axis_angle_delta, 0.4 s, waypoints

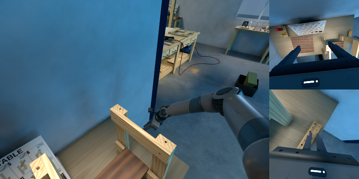R 677 -282 109, 30 40 -87, 80 -61 -1, 19. L 470 399 724, 0 0 -100, 51 -86 0, 128. Base. Head -18 37. Camera 139 -26 923, 75 -24 -61, -31 -95 0

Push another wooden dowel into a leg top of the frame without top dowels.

right position: 1.7 1.7 -5.1; rotation: -0.20 -0.25 -0.95 1.1
left position: 0.0 0.0 0.0
base: 0.0 0.0 0.0
head: 0.1 0.1
